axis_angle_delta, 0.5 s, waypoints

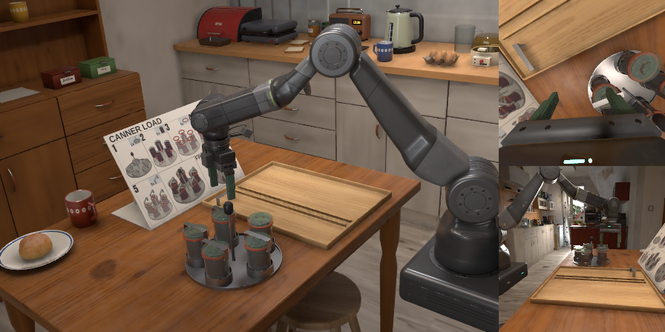R 659 190 897, -1 0 -100, -94 33 0, 92. Base. Camera -292 1112 1536, 62 -68 -40, -76 -65 -8

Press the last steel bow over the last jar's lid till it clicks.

position: 5.3 -5.8 -0.6; rotation: 0.00 0.00 -1.00 38.9
base: 0.0 0.0 0.0
